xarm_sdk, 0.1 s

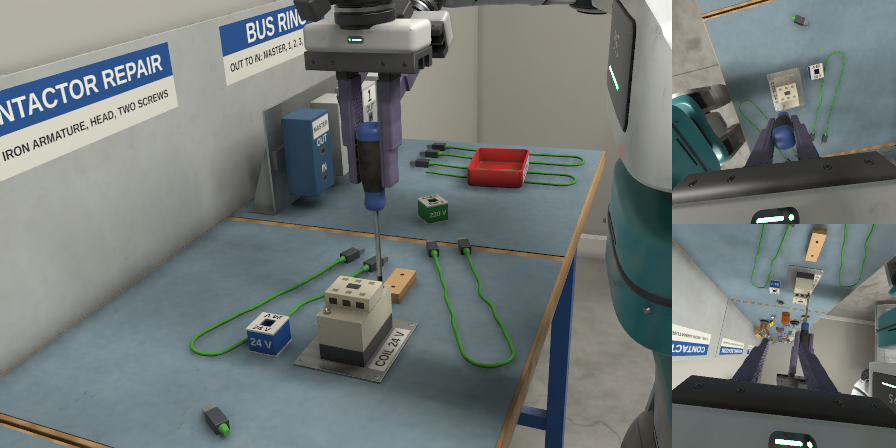R 430 -146 259, 17 89 -42, -98 19 0, 55. L 394 -3 210, 0 0 -100, 97 -24 0, 29. Base. Camera 218 734 478, 27 -88 -40, -96 -26 -7
right.set_servo_cartesian([430.2, -145.6, 259.4, 179.9, 65.1, -101.2])
right.set_gripper_position(368)
left.set_servo_cartesian([394.3, -2.7, 210.1, -180.0, -0.1, 75.9])
left.set_gripper_position(192)
base.move(0.0, 0.0, 0.0)

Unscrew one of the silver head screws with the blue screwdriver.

right.set_servo_cartesian([430.5, -145.4, 259.4, 179.8, 65.0, -101.3])
left.set_servo_cartesian([394.3, -2.3, 207.1, -180.0, 0.1, 76.2])
left.set_gripper_position(0)
